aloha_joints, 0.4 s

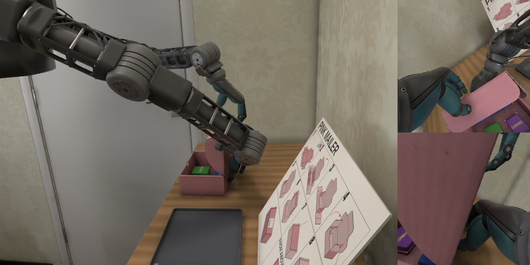R joints 64 17 -123 29 7 56 87, 589 -135 851, -21 38 -90, 49 84 24, 40, tips 15 19 124, 21 74 125, 4 74 125, -13 75 122. L joints 62 0 -71 63 43 -72 36, 593 -101 1013, -20 8 -98, -90 39 21, 28, tips 15 -25 125, 21 -68 125, 4 -68 125, -12 -69 122. Torso joints 658. Base. Camera 305 -1058 1283, 19 94 -28, 97 -22 -7
[1.081, 0.005, -1.238, 1.100, 0.746, -1.251, 0.625, 0.30, 0.015, -0.025, 0.125, 0.021, -0.068, 0.125, 0.004, -0.068, 0.125, -0.012, -0.069, 0.122, 1.115, 0.299, -2.154, 0.498, 0.121, 0.970, 1.518, 0.41, 0.015, 0.019, 0.124, 0.021, 0.074, 0.125, 0.004, 0.074, 0.125, -0.013, 0.075, 0.122, 0.658, 0.000, 0.000, 0.000]

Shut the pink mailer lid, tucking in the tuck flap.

[0.972, 0.178, -1.291, 1.425, 0.527, -1.175, 0.825, 0.27, 0.015, -0.028, 0.124, 0.021, -0.069, 0.125, 0.004, -0.067, 0.125, -0.012, -0.068, 0.122, 1.117, 0.302, -2.155, 0.502, 0.121, 0.968, 1.518, 0.41, 0.015, 0.019, 0.124, 0.021, 0.073, 0.125, 0.004, 0.074, 0.125, -0.012, 0.074, 0.122, 0.657, 0.000, 0.000, 0.000]
